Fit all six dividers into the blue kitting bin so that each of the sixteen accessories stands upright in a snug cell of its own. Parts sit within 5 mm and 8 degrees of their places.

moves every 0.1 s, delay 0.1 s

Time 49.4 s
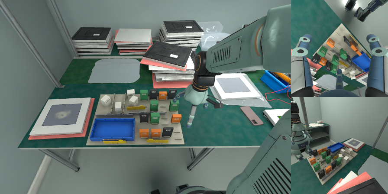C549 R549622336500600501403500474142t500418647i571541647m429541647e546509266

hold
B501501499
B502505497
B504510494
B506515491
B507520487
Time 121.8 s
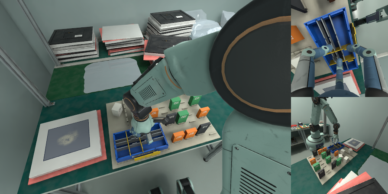C549 R499643315508600497451501413043t500471647i525515646m474515647e531515274

R516501485500468503500
R516501485500468503500
R514505486500470503500
R512513488500475503500
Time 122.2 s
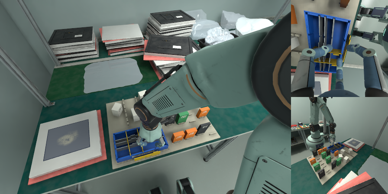C549 R506643309504600501498501400043t500471647i525515646m474515647e537512268

R509518491499481502500
R505518495499490501500
R502513498500496500500
R501506500500499500500
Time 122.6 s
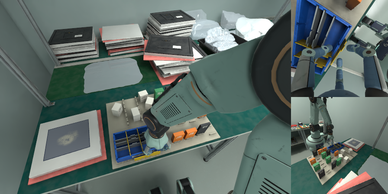C549 R510650305501600501526501403043t500471647i525515646m474515647e536513270

R500501500
hold
hold
R500507500
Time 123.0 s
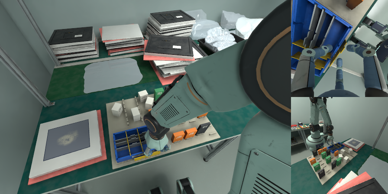C549 R510651305501600501527501404043t500471647i525515646m474515647e536513271

R500513500
R500513501
R500510500
R500506500
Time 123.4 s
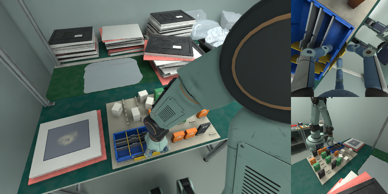C549 R510656305501600501527501404043t500471647i525515646m474515647e533515275

hold
R500501500
Rm499501501
hold
R500502500
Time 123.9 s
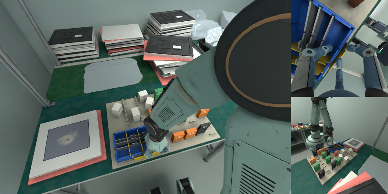C549 R510657305500600501527501404042t500471647i525515646m475514646e532516276

hold
hold
Ri498499501m501499501
R501502500
hold
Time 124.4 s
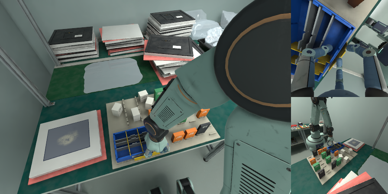C549 R510657305500600501527501404041t500471647i525514646m476513646e532516276

Ri501500501m500501501
Ri502501501m499502501
Ri503501501m498502501
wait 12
R500501500
R500500500
hold
R500500500i501500500
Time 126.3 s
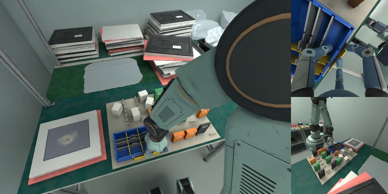C549 R510656305501600501527501404041t500471647i525514647m476513646e532515276

Rm500500501
Rm499501500
Ri498500501m500501500
Rm502499501
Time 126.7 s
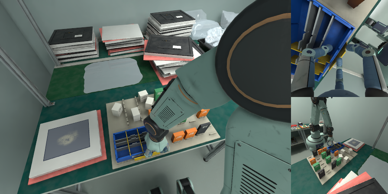C549 R510656305501600501527501404041t500471647i526514647m476514647e533515276

Rm502499501
hold
hold
Ri498499501
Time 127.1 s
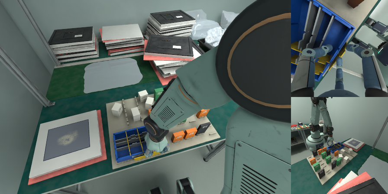C549 R510656305501600501527501404039t500471647i525514648m477513647e533515276

hold
Rm499501500
Ri498498500
Ri498498500m500501500
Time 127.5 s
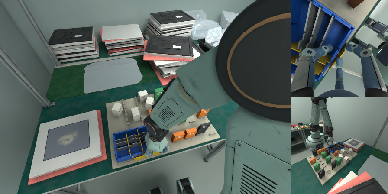C549 R510656305501600501527501404038t500471647i524514649m478512647e533515276

hold
Rm501500500
hold
Ri496498499m502499501
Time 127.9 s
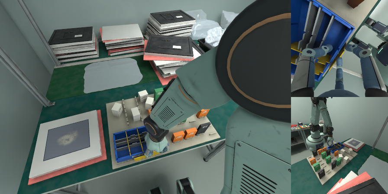C549 R510656305501600501527501404038t500471647i523513650m478512647e533515276

hold
Rm501500501
Rm501501500
hold
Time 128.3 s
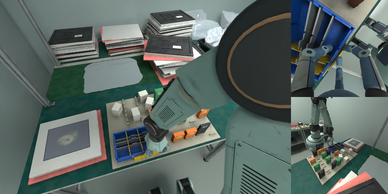C549 R510656305501600501527501404034t500471647i520511649m480511647e533515276

hold
hold
Ri499500500
hold
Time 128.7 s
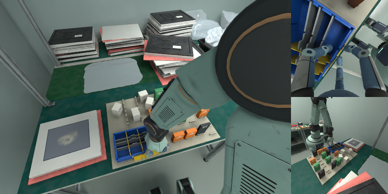C549 R510656305501600501527501404033t500471647i519511649m481512647e532515276

hold
Ri497498499m502499500
Ri497498499
Ri497498499
Ri497498499m502499500
Ri497498499m502499500
Ri497498499
Ri497498499m502499500
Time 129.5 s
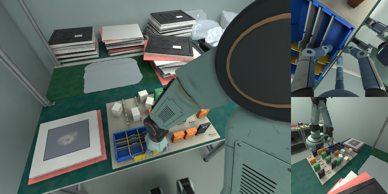C549 R510656305501600501527501404027t500471647i514508647m483510647e532515276

Rm502499500
Ri497498499m502499500
Rm502498500
Rm502498500
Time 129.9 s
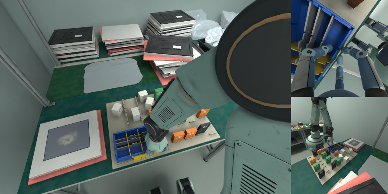C549 R510656305501600501527501404024t500471647i512508647m485509647e532515276

Ri499498500m502498500
R500500500i499497499m503498499
R501500497m503497498
R501498495i499497499m504497498
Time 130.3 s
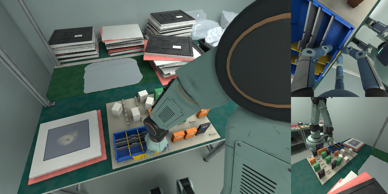C549 R510656305501600501527501404022t500471647i512507647m487508647e532515276

R501491496i500499500m501499499
R500484498i501501500m500501500
R500482499i501502501m499501501
R500485500m499501501
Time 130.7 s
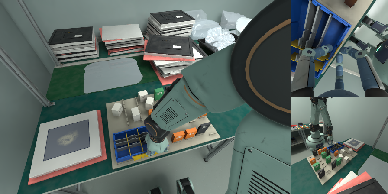C549 R510653303501600501527501404019t500471647i511505646m490506646e535513272

R500492500
hold
hold
hold
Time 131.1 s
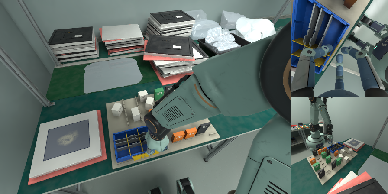C549 R510649303501600501527501404021t500471647i512506647m489507647e538512268

R500500500
R499500500 B500498500
R497500500 B499497500
R495500500 B499495500
R493500499 B499493500
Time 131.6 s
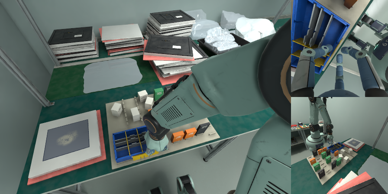C549 R509649303501600501527501404021t500471647i512506647m489507647e537512268

R492500499 B499492500
R491500499 B499491500
R490500498 B499490500
R488500498 B498488500
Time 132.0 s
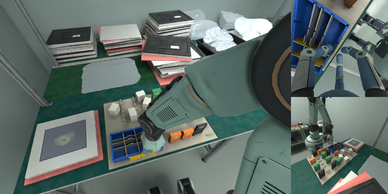C549 R506649302501600501527501404021t500471647i512506647m489507647e535512269

R487500499 B498487500
R487500498 B498486500
R485500498 B498485500
R484500498 B498485500
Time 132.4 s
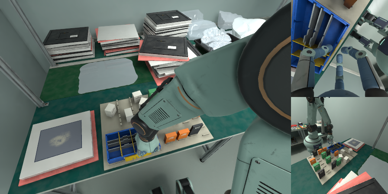C549 R500649302501600501527501404021t500471647i512506647m489507647e533513270

R485500498 B498485500
R484500498 B498484500
R484500498 B498483500
R484500498 B498483500
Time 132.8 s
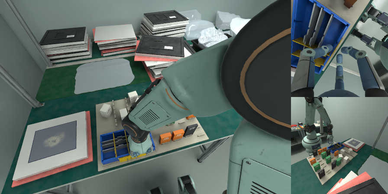C549 R493649301501600501527501404021t500471647i512506647m489507647e530514271

R484500498 B498484500
R484500497 B498485500
R485500498 B498485500
R486501498 B498486500
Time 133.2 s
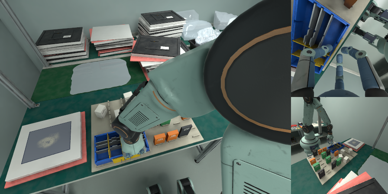C549 R486648300501600501527501404021t500471647i512507647m489507647e526515272

R486500498 B498486500
R487500498 B498487500
R489500498 B498489500
R490500499 B499490500
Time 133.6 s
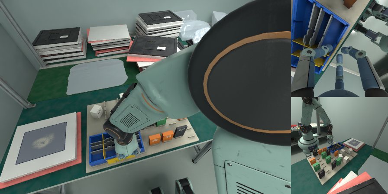C549 R480649299501600501527501404021t500471647i512506647m489507647e523516272

R491500499 B499491500
R492500499 B499492500
R494500499 B499494500
R496500500 B499496500
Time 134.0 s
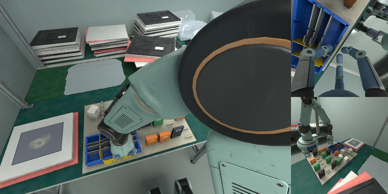C549 R476649299500600501527501404021t500471647i512506647m489507647e521517273

R497500500 B500498500
hold
hold
hold
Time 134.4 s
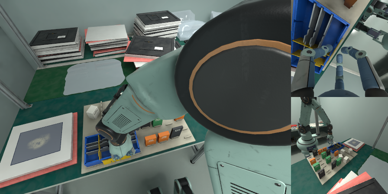C549 R475648299500600501527501404021t500471647i512506647m489507647e521517273

hold
R500502500504500500500t500511500i501501500m498501500
R500504500508500500500t500512500
R499507499513500501500
R499508499516500502500t500501499i496498498m504498498
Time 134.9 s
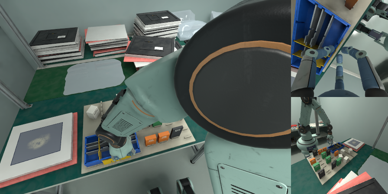C549 R475649299501600507527506404017t500479647i513507647m487507647e521517272

R498507499514500501500t500503500i501501500m499500500
R498505500509500501500i501501500
R499503500505500501500m498501501
hold
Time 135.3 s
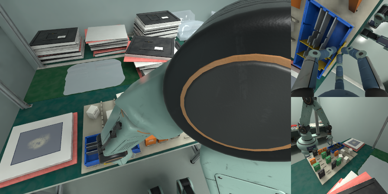C549 R475652299499597525526525407014t500483647i512507647m488507646e518518270

hold
hold
R500503500
R500506500
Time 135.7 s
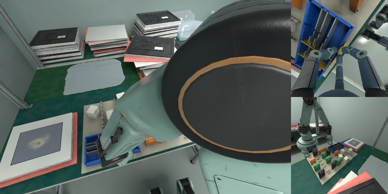C549 R474653299498596527526526407015t500484647i513508647m487508647e517518270

R500508500
R500507500
R501504499
R501501497
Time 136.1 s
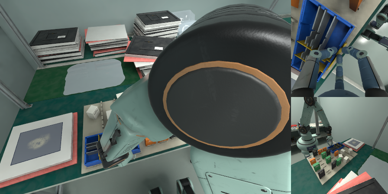C549 R474656299499596527526526407015t500484647i513508647m487508647e515519271

R501500496
R501499496
R501499496
R501500496
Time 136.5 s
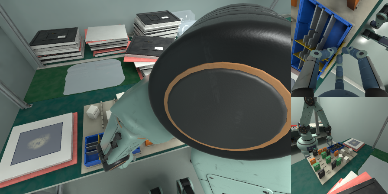C549 R475656297498596527526526407015t500484647i513508647m487508647e515519271

R501501496
R501501496
R501500496
R501500497
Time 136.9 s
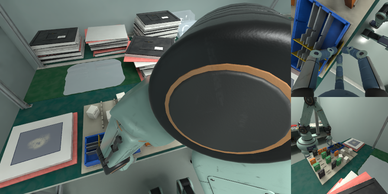C549 R475656295498596527526526407015t500484647i513508647m487508647e515519270

hold
hold
hold
R500501498
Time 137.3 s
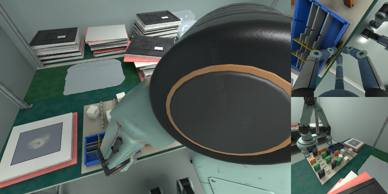C549 R476656295498596527526526407015t500484647i513508647m487508647e515519270

R501503497
R501504497
R500504498
R500504498
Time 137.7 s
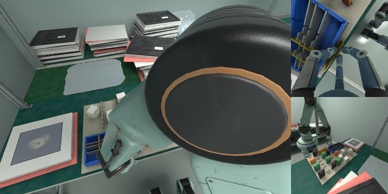C549 R476657294498596527526526407015t500484647i513508647m487508647e514519270

R501504499
R501505499
R500505500
hold
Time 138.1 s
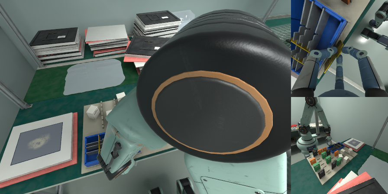C549 R476659293498596527526526407015t500484647i513508647m487508647e513520271

R500500500
hold
hold
Rt500505500i496497500m505498500
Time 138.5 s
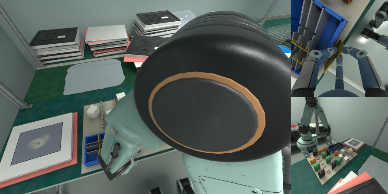C549 R476659293498596527526526407015t500484647i513508647m487508647e512520271

hold
Rt500505500i495497500m505497500
Rt500505500i495497500m505497500
Rt500500499i495497499m505497499
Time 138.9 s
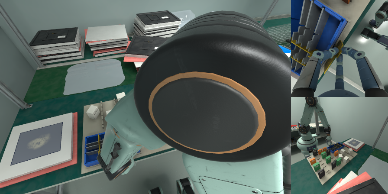C549 R476659293498596527526526407006t500489647i510506647m491506647e512520271

Rt500502499m502498499
Rt500507497i494496496m505496496
Rt500512495i490493493m509493493
Rt500514493i487491491m513491491
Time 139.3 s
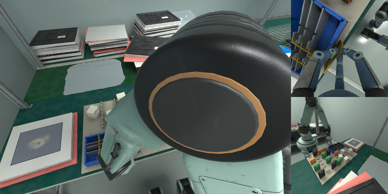C549 R476659293498596527526526407002t500490647i507505647m493505647e512520271

hold
Rt500512494i489491492
hold
hold
R500494500
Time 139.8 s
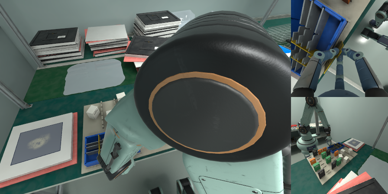C549 R476659293498596527526526407000t500490647i506505646m494505646e512520271

R500486500
R500476500500501500500
R499469501500504500500
R499470504498512499500i490491492m511491492
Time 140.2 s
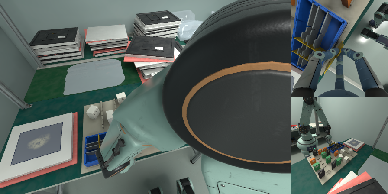C549 R476652293499596527525527407000t500490647i506504646m494504646e517517268

R498475507495520499500
R497484509494526499500m513492491
R498492510494530499500
R498495511493531500500
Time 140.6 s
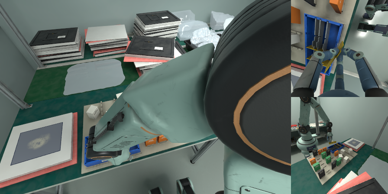C549 R475642296507598519494520402000t500490647i506504646m494504646e523514266

R499496511493531501500
R499496511494531502500
R499496511495531502500
R499496510495531503500
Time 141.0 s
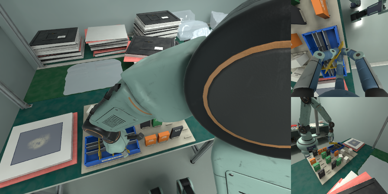C549 R475640301511599505450510414000t500490647i506504646m495504646e522516270

R499496510495531504500
R499496511495530504500
R500497511496530505500t500513493i490491493m512492492
R500505509497527505500
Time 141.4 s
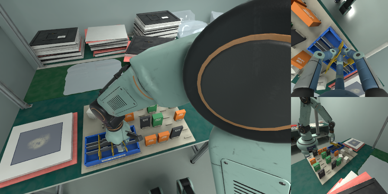C549 R475639305504600493416500446000t500490647i506504646m495504646e523517273

R500514507498522504500
R500517504499513502500
R500514502500505501500
R500508500
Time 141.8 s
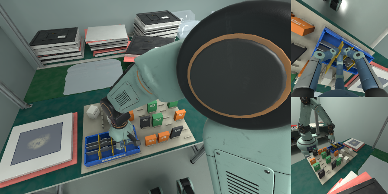C549 R474644307497600491404494471000t500490647i506504646m495504646e523518277

hold
hold
Ri491490494
hold
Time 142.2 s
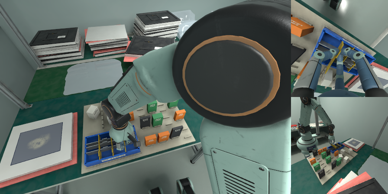C549 R474645307497600491404494471000t500490647i507504646m495504646e522519277

R499502500502502497500
R498503500504503494500
R497503500505503493500
R497503501504503494500
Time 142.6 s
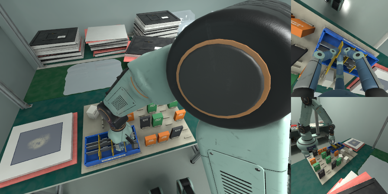C549 R474646307502600495404501474000t500490647i507504646m495505646e520520277

R499502500503502497500
R500501500
hold
hold
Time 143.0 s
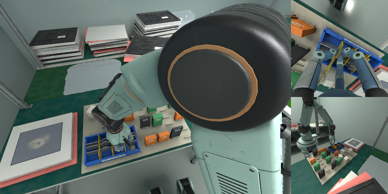C549 R473647308506600498403505476000t500490647i507504646m495505646e518520277

R500503500498502499500
R500506500497503499500
R500512501496502499500
R500516501497501499500
